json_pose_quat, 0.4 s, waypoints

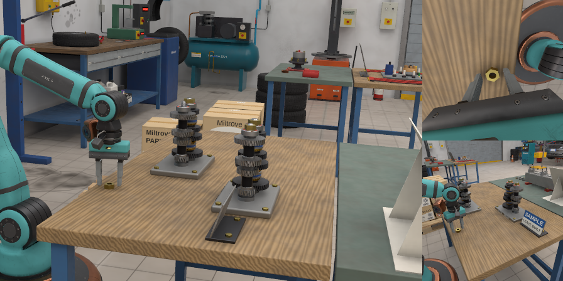R 361 -34 21, 0 0 -100, -98 -20 0, 47. Base. Camera 983 -1557 536, -20 95 -23, 97 22 5
{"arm": {"position": [0.361, -0.034, 0.021], "rotation": [0.001, 0.774, -0.633, 0.000], "gripper": 0.047}, "base": [0.000, 0.000, 0.000]}

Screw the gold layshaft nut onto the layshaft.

{"arm": {"position": [0.361, -0.034, 0.016], "rotation": [0.001, 0.774, -0.634, 0.000]}}
